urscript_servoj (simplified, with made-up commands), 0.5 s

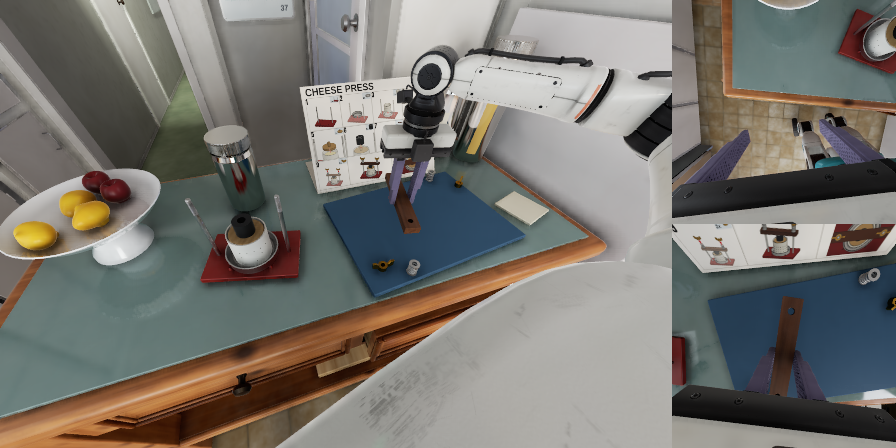R joints 108 72 -105 102 96 -91 57, 435 -400 90, 1 0 -100, -46 -89 -1, 32. L joints -22 126 45 118 -53 89 -132, 347 272 229, 0 0 -100, 0 -100 0, 128. Torso joints 384. Base. Head -31 46. Camera 139 -42 454, 59 -36 -72, -52 -86 0
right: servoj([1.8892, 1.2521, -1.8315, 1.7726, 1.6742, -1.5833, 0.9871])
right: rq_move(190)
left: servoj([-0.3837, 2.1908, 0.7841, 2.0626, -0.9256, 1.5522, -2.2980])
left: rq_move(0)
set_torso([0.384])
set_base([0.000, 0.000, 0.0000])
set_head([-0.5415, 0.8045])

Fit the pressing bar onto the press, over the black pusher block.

right: servoj([1.9735, 1.0800, -1.7878, 1.7550, 1.7781, -1.6661, 0.8043])
right: rq_move(202)
left: servoj([-0.3844, 2.1892, 0.7829, 2.0650, -0.9277, 1.5501, -2.2972])
set_torso([0.385])
set_base([0.000, 0.000, -0.0002])
